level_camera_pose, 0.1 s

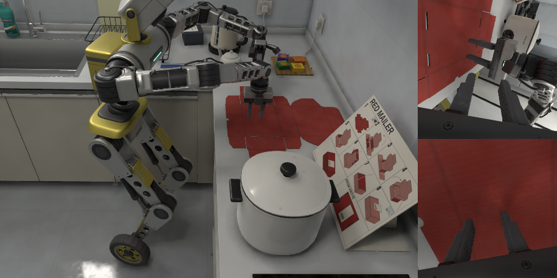R 211 859 1184, 0 100 0, 100 0 1, 38. L 228 743 1349, -8 37 -92, -2 -93 -37, 34. Base. Camera 896, 1 64 77, 100 -2 0
R553715546500600500600500501038 L557686587492537408498407463034 B500500500

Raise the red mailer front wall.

R553720546500600500600500501038
